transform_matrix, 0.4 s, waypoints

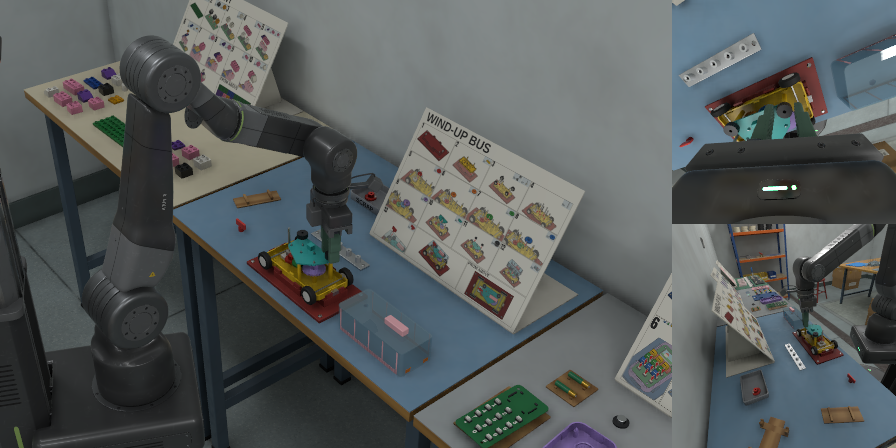R 460 110 894, -1 0 -100, 13 -99 0, 29. Base. Camera 130 -1336 1980, 19 80 -57, 97 -23 0
matrix: 0.991 0.132 -0.008 0.460 0.132 -0.991 0.001 0.110 -0.007 -0.002 -1.000 0.894; gripper: 0.029
base: 0.000 0.000 0.000

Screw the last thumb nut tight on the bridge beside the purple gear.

matrix: 0.991 0.131 -0.008 0.460 0.131 -0.991 0.001 0.110 -0.007 -0.002 -1.000 0.894; gripper: 0.000
